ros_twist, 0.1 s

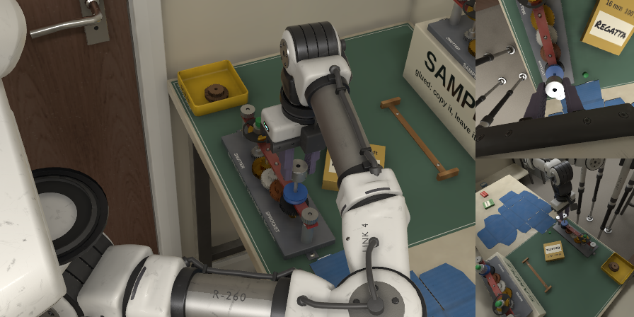R 610 117 132, 0 -1 -100, 100 -3 0, 28. Base. Camera 246 -487 908, 27 62 -74, 92 -39 1

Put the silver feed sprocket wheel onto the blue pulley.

twist: {linear: {x: 0.004, y: -0.002, z: -0.016}, angular: {x: 0.00, y: 0.00, z: 0.00}}
gripper: {position: 0.019}
cmd_vel: {linear: {x: 0.000, y: 0.000}, angular: {z: 0.00}}
